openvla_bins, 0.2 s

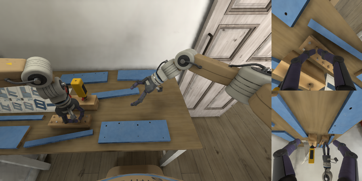R -16 25 584, -71 49 51, 4 75 -66, 94, tips 0 -56 146, 0 55 146. L -298 148 566, 0 67 74, -70 53 -47, 2, tips 0 9 145, 0 -9 146. Base. Camera 592, 0 -66 -75

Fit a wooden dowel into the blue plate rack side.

128 128 128 128 128 128 191 128 128 128 128 128 128 128 125 124 128 128 128 0 128 128 128 128 128 128 128 128 128
